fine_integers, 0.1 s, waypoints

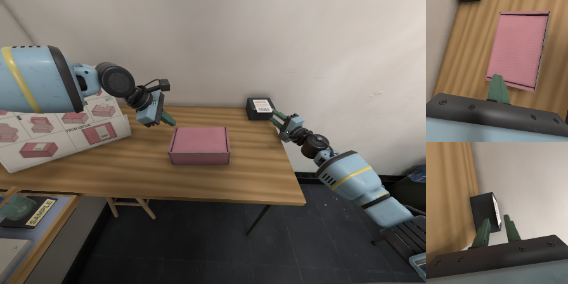R 750 -285 76, 91 42 0, 0 0 100, 30. L 627 142 140, 30 -42 -85, -94 1 -34, 0. Base. Head -1 46. Camera 218 -1 457, 70 -1 -72, -1 -100 0
74985,-28491,7574,9699,15235,15202,3048,62684,14167,14021,20061,-21811,8250,0,0,0,0,-119,7987

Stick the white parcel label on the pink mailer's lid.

77672,-27227,7646,9692,15289,15216,2248,62670,14130,13985,20073,-21727,8222,0,30,-4,-1,-269,7956
